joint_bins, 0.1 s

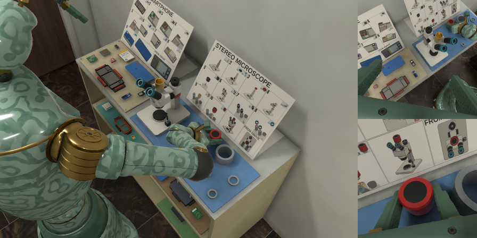R joints 62 40 -105 86 20 -77 -41, 560 -316 39, 74 -34 -58, -42 -91 0, 47. L joints 93 54 -50 118 129 -106 -143, 453 175 496, 40 -46 -79, -85 -50 -14, 110. Torso joints 368. Base. Camera -123 -657 1139, 48 37 -80, 61 -79 0

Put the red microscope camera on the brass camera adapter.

128 129 128 129 128 127 128 85 128 128 128 128 128 128 128 255 128 128 128 128
